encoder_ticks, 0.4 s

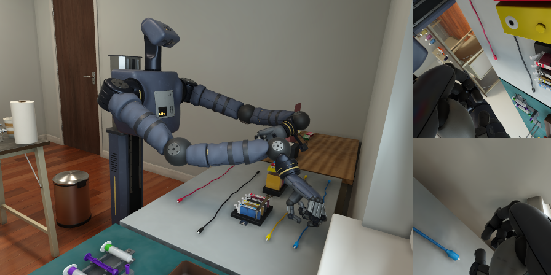R joints 60 3 -29 47 -7 -71 18, 770 -213 64, 3 -38 -92, 100 -7 6, 5, tips 18 32 106, 18 62 108, 6 43 74, -10 40 66, -21 39 60. L joints 72 17 -62 54 127 -96 171, 572 -22 183, 4 -97 -22, 90 -6 44, 5, tips 18 -32 106, 18 -62 108, 6 -44 74, -10 -41 66, -21 -39 60. Torso joints 606. Base. Camera 858 -922 469, -48 84 -25, 86 51 6
2732,2084,1723,2582,1964,1238,2250,5,18,32,106,18,62,108,6,43,74,-10,40,66,-21,39,60,2868,2239,1341,2665,3495,958,3994,5,18,-32,106,18,-62,108,6,-44,74,-10,-41,66,-21,-39,60,606,0,0,2048

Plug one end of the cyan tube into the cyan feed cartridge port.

2736,2077,1728,2570,1964,1219,2261,6,18,32,106,18,62,108,6,43,75,-10,41,66,-21,39,59,2868,2233,1341,2652,3499,949,3997,6,18,-32,106,18,-62,108,6,-44,74,-10,-41,66,-21,-39,59,606,0,0,2048
